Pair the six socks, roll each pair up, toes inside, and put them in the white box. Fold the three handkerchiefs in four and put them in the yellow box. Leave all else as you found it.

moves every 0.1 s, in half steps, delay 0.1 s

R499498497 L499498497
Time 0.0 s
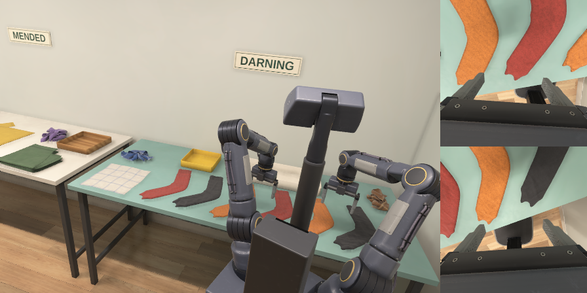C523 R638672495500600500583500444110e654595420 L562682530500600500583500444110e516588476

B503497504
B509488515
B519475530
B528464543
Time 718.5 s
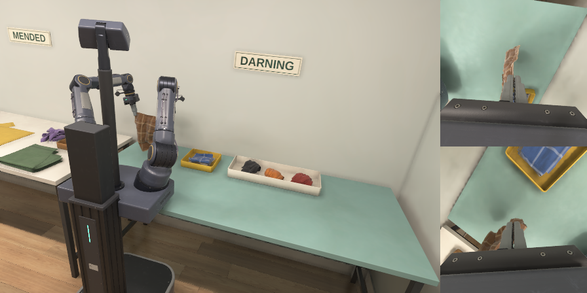C523 R430650669499599514548512413002e441574585 L374647685525597493528500596002e319589622

R507524471 L504524472
R503524471497500498500 L501522469
R499522468497500498500 L496520469
R497522467494500498500 L497522467
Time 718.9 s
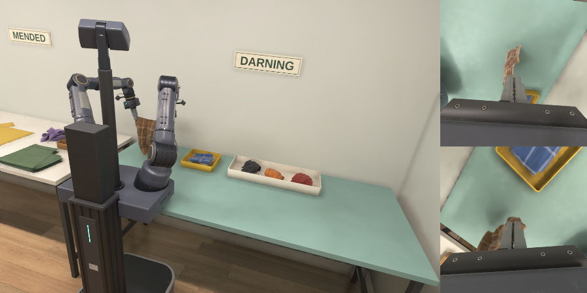C523 R432655664501599511549509413002e441572583 L375652680525597493528500596002e317587619

R497522467 L496522469
R497522467497500498500e490494493 L496520469
R497522467497500498500e491494492 L495520468
R495520468496500499500e494494494 L495520468
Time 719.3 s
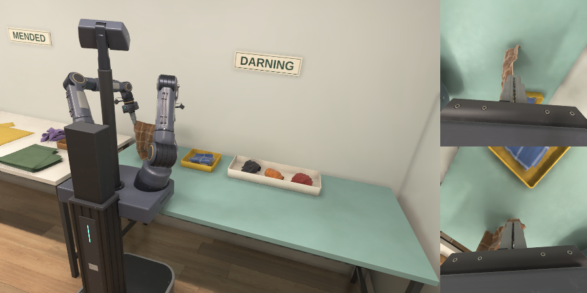C523 R431660658502600507549506413002e441571581 L374657674525597493528500596002e314585616

R495518468496500502500e500496493 L495520468498500499500
R495518468 L494518465
R494520465497500501500 L492516464
R491518466497500501500 L491516466
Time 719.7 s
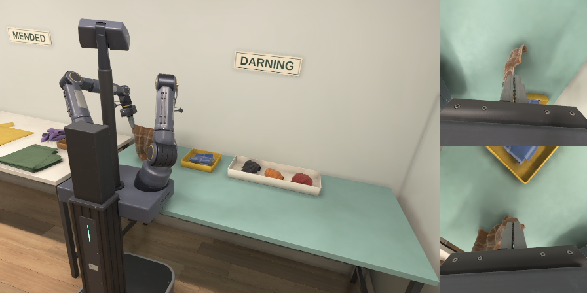C523 R430664652501600505549504413002e440570579 L373662668525596492528500596002e311583613

R491516466497500501500 L490518467e487496487
R490516467497500501500 L490518467e487496487
R491518466496500502500 L491516466e489494483
R491518466 L491516466e492492483
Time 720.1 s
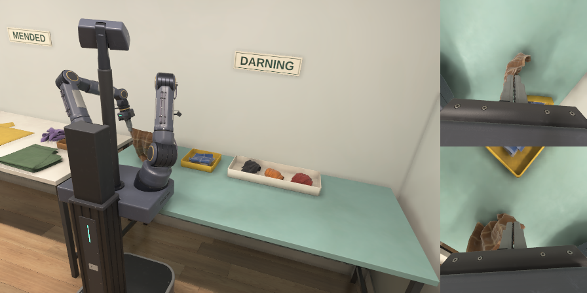C523 R428668645501600503549502413002e439568577 L371666661525596493528500596002e309582609

R491516466497500501500 L491516466e494492484
R490516465497500501500 L491516466e494492484
R491516466497500501500 L491514466e494492484
R493516467 L491514466499500502500e494494487
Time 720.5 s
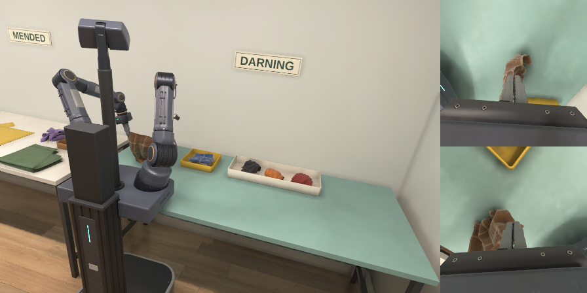C523 R426672638500600501549501413002e439567576 L369669655525596493528500596002e308580605

R491514466 L491514466
R492514464 L491514466497500501500
R492514464 L492514464497500501500
R491514466 L491514463496500502500
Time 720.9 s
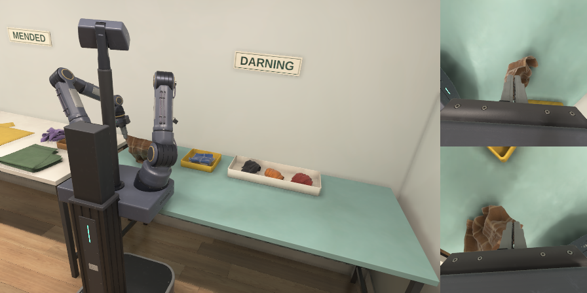C523 R424676632500600500549500413002e438566573 L367673648525597492528501596002e307578601

R491514466 L491512463496500502500
R491512466 L492512464497500501500
R492514464 L492514464497500501500
R491514466 L491514466497500501500
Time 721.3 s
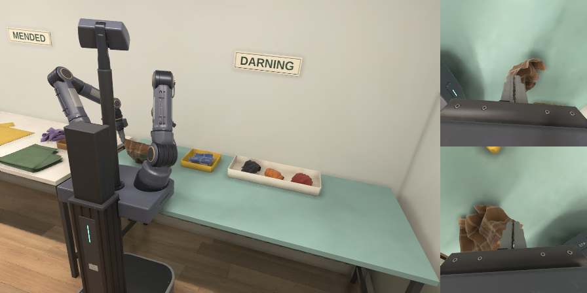C523 R422679625500600500549500413002e438565571 L365676641524597489527504596002e306576598

R493518467 L490516467496500502500
R492520468 L492520468494500501500
R494524470 L494524472492500502500
R494526472 L495526475489500502500
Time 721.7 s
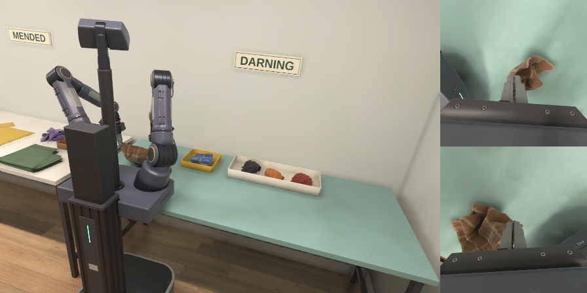C523 R420683618500600500549500413002e436564570 L363679634523596487527507596002e306575597

R495528478 L497528479488500504500e490524529
R497528483 L498528482487500506500
R498520489 L498520489491500503500
hold
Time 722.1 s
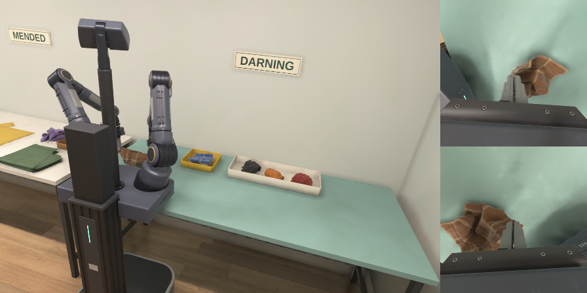C523 R419689614500600500549500413002e434566571 L362686630521595478527516595002e305580602

hold
hold
hold
hold
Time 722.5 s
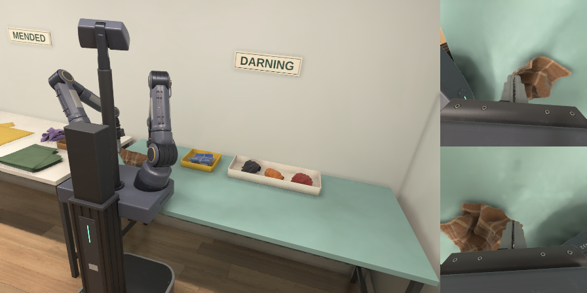C523 R419690613500600500549500413002e433566572 L362687630521595477527518595002e305581603

L501498498
R502500501 L502498501 B499500500
R504500505 L502498504 B497500500
R506498506 L504498505 B495500500
R505498508 L505498508 B494500500
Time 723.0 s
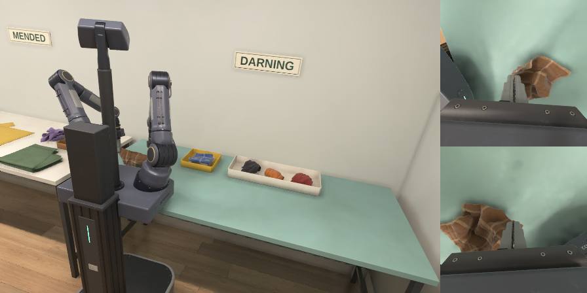C523 R419690614500600500549500413002e433566572 L362687630521595477527518595002e304581603

R505498510 L507498512 B493500500
R506500516 L506498516 B491500500
R507500519 L505498518 B490500500
R507498519 L507498519 B488500500
